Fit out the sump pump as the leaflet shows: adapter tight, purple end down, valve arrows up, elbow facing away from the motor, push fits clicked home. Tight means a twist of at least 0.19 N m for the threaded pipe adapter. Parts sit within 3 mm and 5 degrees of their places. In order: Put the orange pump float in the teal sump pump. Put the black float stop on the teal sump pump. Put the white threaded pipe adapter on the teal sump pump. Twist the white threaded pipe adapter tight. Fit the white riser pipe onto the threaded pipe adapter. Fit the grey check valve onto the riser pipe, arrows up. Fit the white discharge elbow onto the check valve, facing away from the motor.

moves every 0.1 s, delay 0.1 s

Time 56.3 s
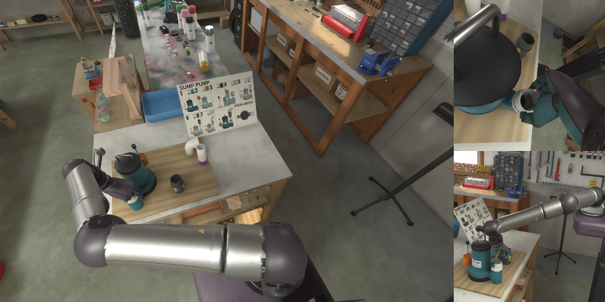C553 R398698348482598508598519491030t512517624i515578625m506545563r490543556l478542551e438612284

R499500498499575501500
R498500499499575501500
R498500500499575502500
R498500500499575502500
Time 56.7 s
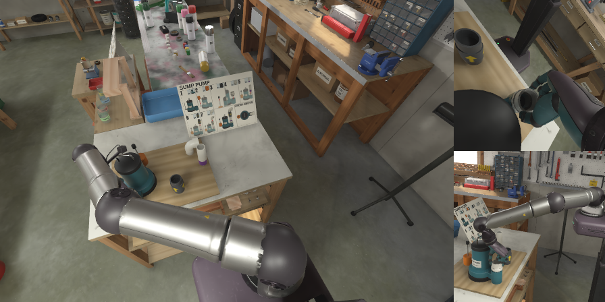C553 R398698348494598519557519420030t514517624i515578625m506545563r490543556l478542551e440614299

R498500501500575502500t504523495
R498500501500575501500
R499499501500573501500
R500499502500570501500
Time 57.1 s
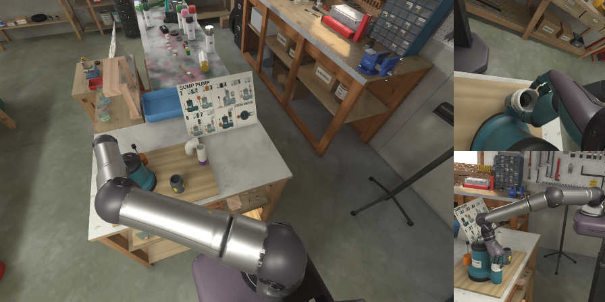C553 R398698348508598518488519403030t515517624i515578625m506545563r490543556l478542551e441607300

R501499501500559501500
R501499501501546501500t501518497i501482497
R501499500501528500500t500506499i500494499
R501499500t500499500i500501500
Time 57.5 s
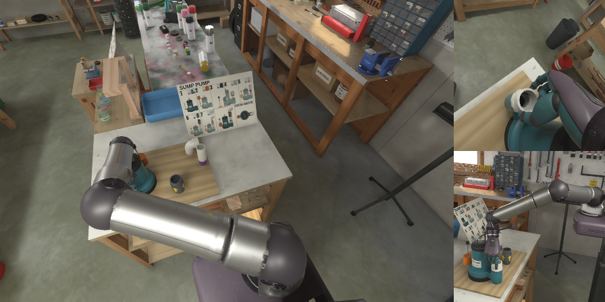C553 R398698348518598506420518443030t516517624i515578625m506545563r490543556l478542551e441599294

Rt500497500i500503500
Rt500496500i500505500
hold
Rt500497500i500501500m500499502r500499501l500499501
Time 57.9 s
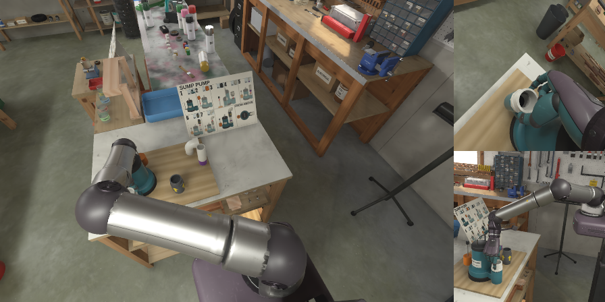C553 R398698349519598505414519453035t516513624i515582625m506545563r490543556l478542551e441598293

Rm500499505r500497503l500500503
R502499499500498500500m500498507r500498506l501498505
R501500498501486499500t499500500m500499507r500499504l501499503
R501500497502471498500m500500506r500500503l501498503
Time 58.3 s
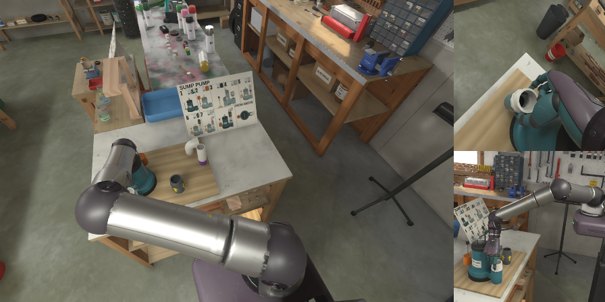C553 R398698348519598505414519453038t516510624i515583625m506544568r490540559l478541554e441598293

R501500496502452498500r500500502l501499503
R503499497501439498500r500500502
R504499498501431499500m500500501r500500502
R505499498500427500500r500500502l500500501
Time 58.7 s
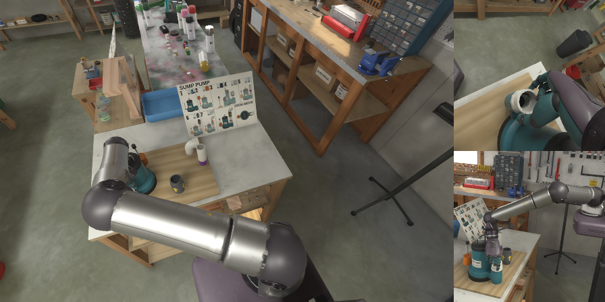C553 R398698348516597515444522420038t515511624i515583625m506543573r490540563l479539558e441602296

R505499499500426500500r500500502
R505500499500426499500
R504499500500426499500
R504500500500426499500
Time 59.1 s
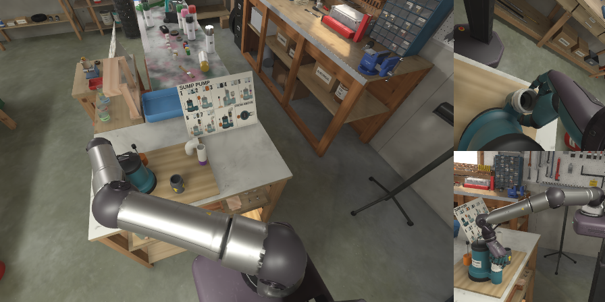C553 R398698348499597523522523405038t515511624i515583625m506543574r490540565l479539559e441609298

R504499501500426499500
R504499501501426499500
R503499502501426500500
R502499502501426500500
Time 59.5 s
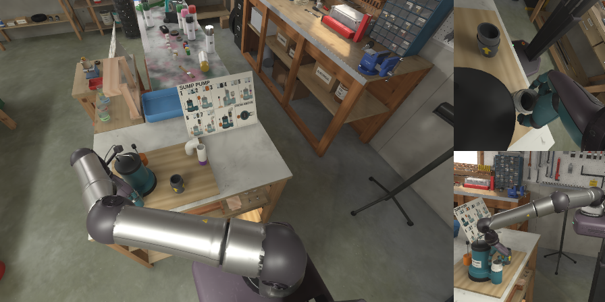C553 R398698348483597515586522455038t515511624i515584625m506543574r490540565l479539559e439612290

R502499502500427499500
R501498502501431499500i501498500
R501498501501441499500
R501499500501454500500t500505500i500499500
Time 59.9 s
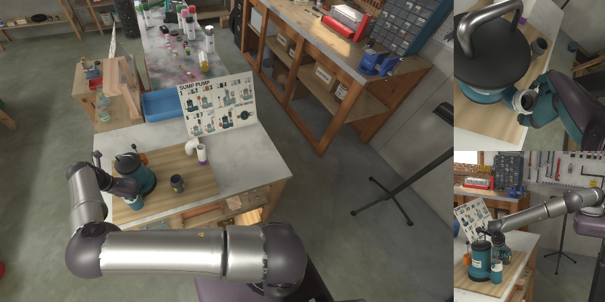C553 R398698349477597497591522534038t515511624i515583625m506543574r490540565l479539559e438608275

R501499500501472500500i499501500
hold
Ri500495500
Rt500511499i501486499m500500498r500500498l500501499
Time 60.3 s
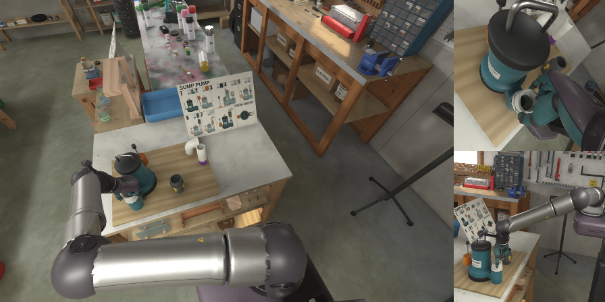C553 R398698349481598489570522568035t515514624i515583625m506543574r490540566l479539559e438604269

Rt501520497i502478497m500500497r500500497l501500497
Rt501522496i502478496m500500497l501500497
Rt501525495i502477496m500500497r500500497l501500497
Rm500500497r500500497
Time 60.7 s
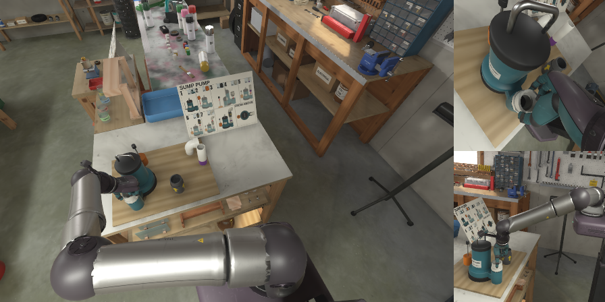C553 R398698349481598490570521568031t515515624i515578625m506543571r490540563l479539557e438604268

Rm500500497l500500498
Rm500500497r500500497l500500498
hold
Ri503478495m500500497r500501498l500501498
